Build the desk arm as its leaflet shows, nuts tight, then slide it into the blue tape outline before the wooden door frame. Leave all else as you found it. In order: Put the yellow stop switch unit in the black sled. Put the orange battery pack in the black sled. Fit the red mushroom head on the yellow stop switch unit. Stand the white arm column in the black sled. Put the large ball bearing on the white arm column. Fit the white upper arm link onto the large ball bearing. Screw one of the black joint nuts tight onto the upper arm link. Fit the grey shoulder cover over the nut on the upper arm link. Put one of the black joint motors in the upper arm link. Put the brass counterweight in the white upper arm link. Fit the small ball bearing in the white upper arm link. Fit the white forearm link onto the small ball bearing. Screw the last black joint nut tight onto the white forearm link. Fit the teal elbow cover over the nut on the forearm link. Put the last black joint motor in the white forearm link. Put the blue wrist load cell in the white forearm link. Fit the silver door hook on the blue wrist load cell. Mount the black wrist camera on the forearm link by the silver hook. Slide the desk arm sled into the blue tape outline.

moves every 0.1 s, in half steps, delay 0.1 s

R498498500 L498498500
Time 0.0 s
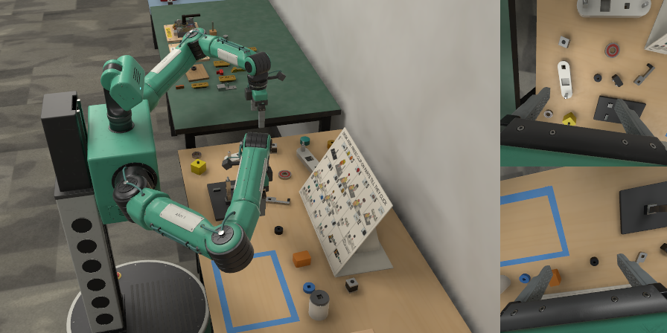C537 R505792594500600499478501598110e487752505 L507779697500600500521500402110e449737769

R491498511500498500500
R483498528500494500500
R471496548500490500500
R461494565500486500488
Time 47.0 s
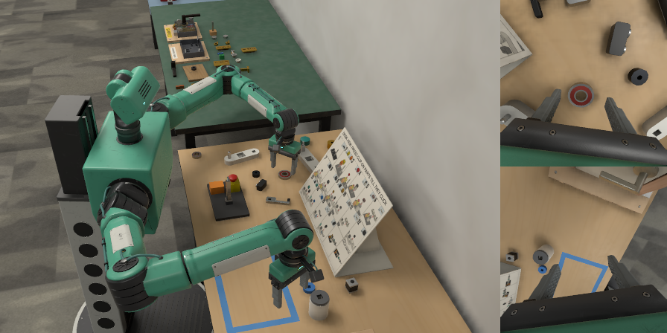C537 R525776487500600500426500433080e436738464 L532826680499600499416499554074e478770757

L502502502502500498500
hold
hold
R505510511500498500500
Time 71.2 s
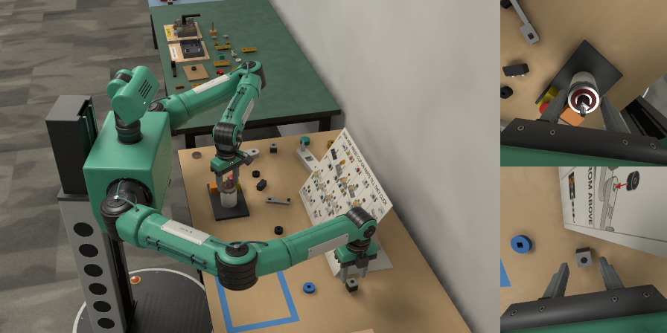C537 R575820541500600500594500534051e492761499 L481811638499600500426500433059e501752729

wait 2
L498478502
L500456504500496500500
L511442511500484500500
L526438519500472500500
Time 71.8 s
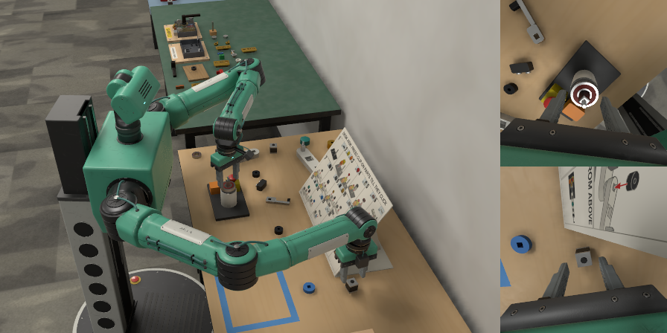C537 R575820541500600500594500534051e492761499 L482803639499600500430500429059e498748731

L544448531500456500500e466476540
L555460542500442500503e461484549
L562472547500436500500e461494551
L564482547500434500505
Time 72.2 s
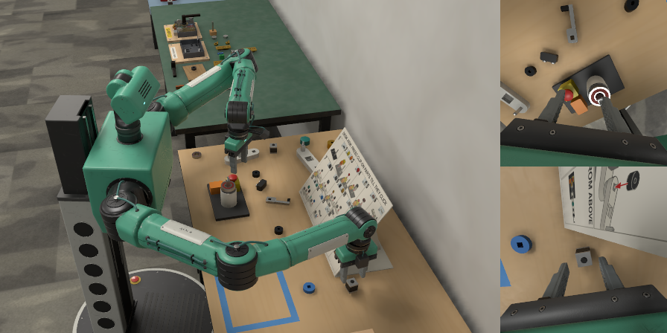C537 R575820541500600500594500534051e492761499 L492794646499600500458500409062e492744738

L566490547500434500500
L566496549500434498504
L564500549502434498500
L564502547502432500500
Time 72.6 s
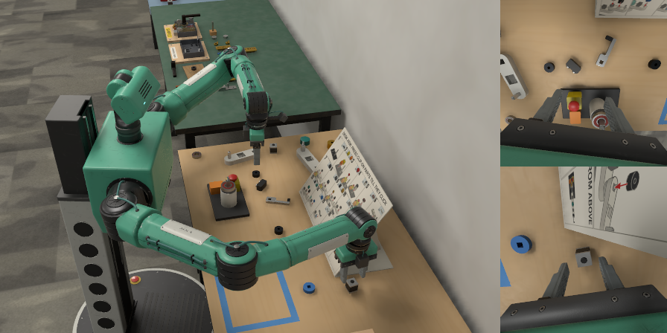C537 R575820541500600500594500534051e492761499 L509793658499600500515500401071e484746748

L566506547500432500500e484502516
L564510547500434498500
L564512547502434498500
L564516547502434500500
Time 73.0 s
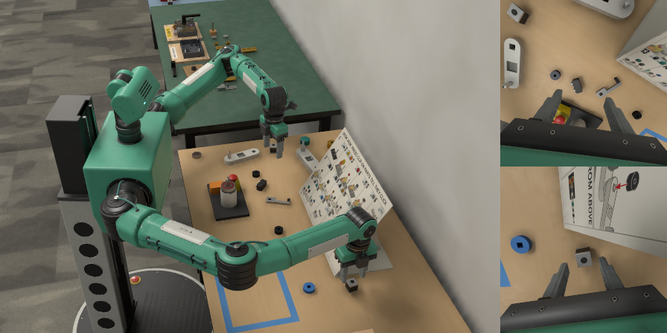C537 R575820541500600500594500534051e492761499 L522795667499600499557500418071e481746751

L566520547500434498500
L566524547500432498500
L564526547500432500500e506508497
L564530547502434498500e507506495
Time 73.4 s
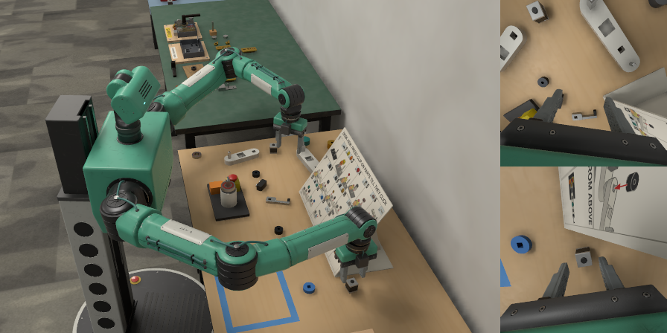C537 R575820541500600500594500534051e492761499 L539801679499600499593501464071e481749753

L564536547502434498500e511512493
L563542545502436500500e515518490
L561550543500438498500e519520488
L553558538500444498500
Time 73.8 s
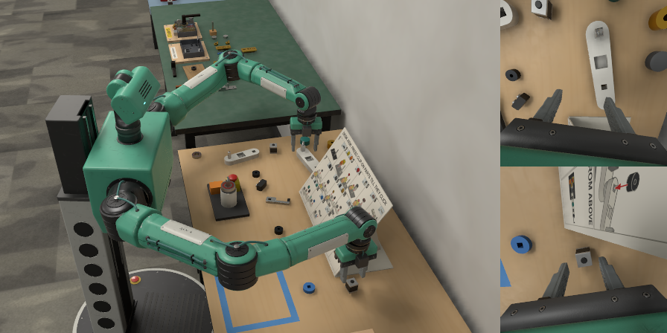C537 R575820541500600500594500534051e492761499 L552809688499600500600501507071e482752752

L540560530502458498500
L526554517502474498500
L513540507500486498500
L502528502
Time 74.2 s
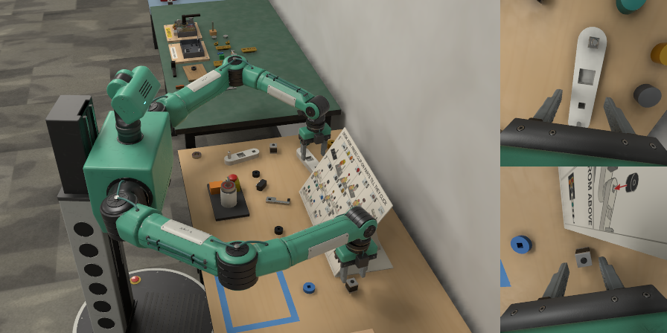C537 R575820541500600500594500534051e492761499 L561823694500600500593500536071e485758750

L498512500
L498502500500500500500
hold
hold
L498498498
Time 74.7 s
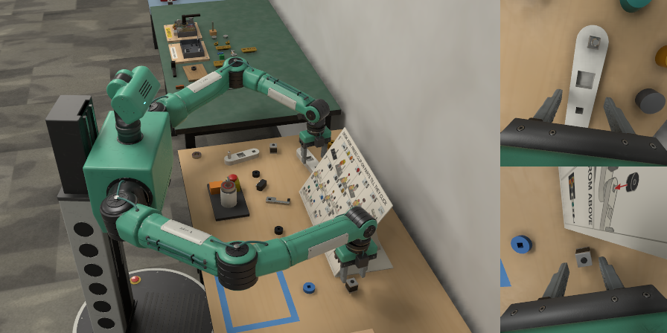C537 R575820541500600500594500534051e492761499 L561825694500600500593500537071e486759750

hold
hold
L498496496
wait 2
L498498500
